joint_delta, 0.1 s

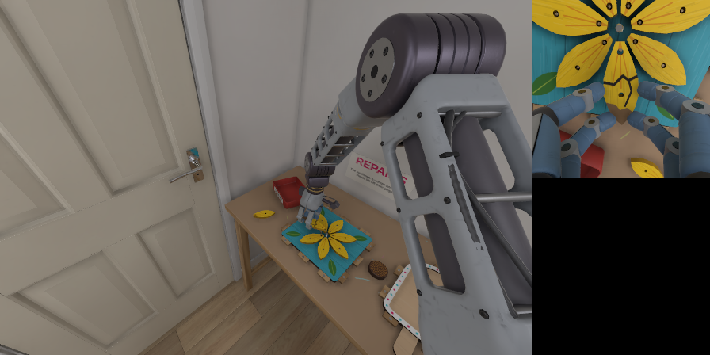R joints -19 46 100 0 34 -139, 811 187 50, 0 0 -100, -93 37 0, 33, tips 19 -24 146, 18 25 146, -18 14 146, -18 -14 146. Torso joints 449. Head 15 37. Camera 278 212 634, 77 21 -60, 26 -97 0

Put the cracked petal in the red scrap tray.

R499491486500524546485t500505498i500492498m500492497r500508497
